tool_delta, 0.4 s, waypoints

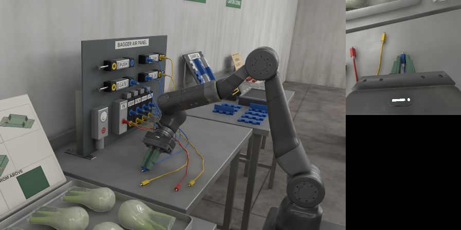R -59 522 1083, -40 71 -59, -83 0 56, 13. Base. Camera 538, 2 29 96, 100 -6 0

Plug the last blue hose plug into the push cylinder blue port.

R507499491498500503487 B501500500
